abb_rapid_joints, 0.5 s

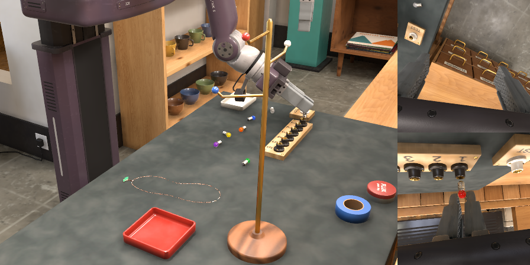R joints -14 57 35 76 0 -43 -5, 614 -48 64, 80 20 -56, -29 95 -7, 10. L joints -5 43 6 86 1 45 20, 528 150 202, 0 -1 -100, -28 96 -1, 94. Torso joints 775. Camera 945 -1073 526, -46 76 -45, 86 51 -1
T_ROB_R: MoveAbsJ [-14.3,56.6,34.9,75.5,0.0,-43.0,-4.7], vmax, fine, tool0;
T_ROB_R: g_MoveTo 10.4;
T_ROB_L: MoveAbsJ [-4.5,42.7,6.2,85.9,0.8,44.9,20.0], vmax, fine, tool0;
T_ROB_L: g_MoveTo 94.0;
Set_torso [774.9];

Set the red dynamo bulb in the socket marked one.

T_ROB_R: MoveAbsJ [-14.3,57.7,35.2,74.9,0.0,-43.9,-4.7], vmax, fine, tool0;
T_ROB_R: g_MoveTo 9.7;
